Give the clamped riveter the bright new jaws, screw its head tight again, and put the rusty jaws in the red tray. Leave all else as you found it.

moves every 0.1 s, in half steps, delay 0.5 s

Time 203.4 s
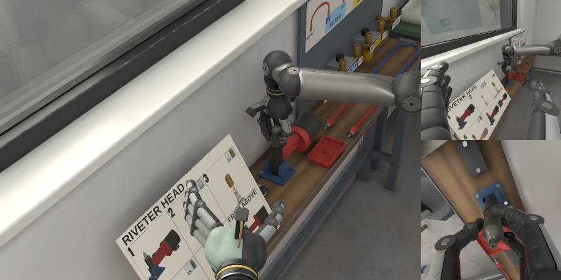C539 R527749553500600499455501590023t500481645i523510643m500522647r477509643e603690514 L496665407502507600598521497126t500576645i523426647m500426647r477426647e570660316

R504498504500392500500t500498499i500504500m500503500r500504500
R503496503501392501500t500495500i500509501m500505500r500509501
R503498500501390501500t500494500i500510502m500503500r500510502
R503500500500390500500t500496500i500509502m500501499r500509502
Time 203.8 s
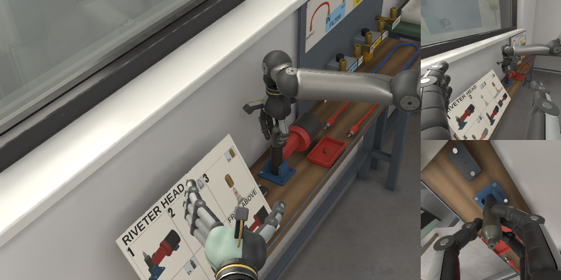C539 R527749554500600500454500589027t500478645i523511644m500523647r477511644e602689514 L496665407502507600598521497126t500576645i523426647m500426647r477426647e570660316

R503500500500392500500m500498499r500506501
R503498500500394500500i500503501m500498500r500504501
R503498500500392500500
R503500500500392500500
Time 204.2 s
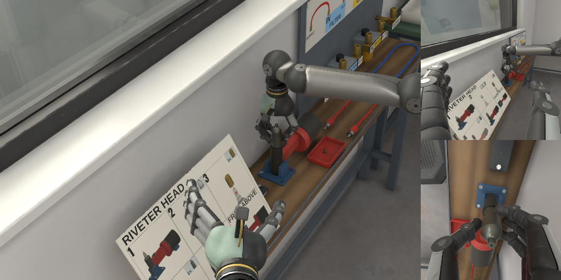C539 R528749554500600500404500527034t500476645i523517645m500527647r477517645e606691514 L496665407502507600598521497126t500576645i523426647m500426647r477426647e570660316

R503500500500390500500i500501500
R501498501500392500500
R501498501500392500500
R503498500500394500500
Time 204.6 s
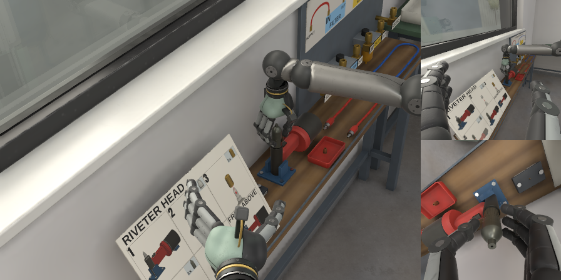C539 R528749554500600501415500447036t500473645i523524646m500526647r477524646e608692513 L496665407502507600598521497126t500576645i523426647m500426647r477426647e570660316

R503498500500392500500
R501498501500392500500e488490511
R503498503500394500500
R503500500500392500500
